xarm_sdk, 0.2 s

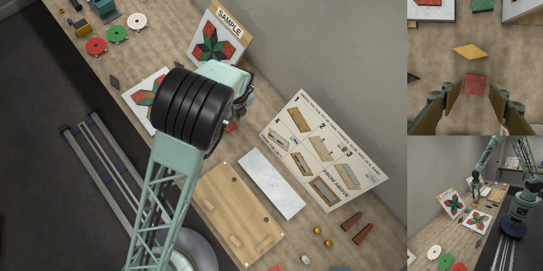R 347 -615 68, 0 0 -100, -12 -99 0, 66. Base. Camera 23 -239 1272, 27 -19 -94, -61 -79 -1
arm.set_servo_cartesian([346.8, -615.2, 67.7, -179.9, -0.2, -7.0])
arm.set_gripper_position(320)
base.move(0.0, 0.0, 0.0)

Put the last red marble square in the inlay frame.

arm.set_servo_cartesian([346.9, -615.1, 62.2, -180.0, -0.1, -7.1])
base.move(0.1, 0.1, 0.0)
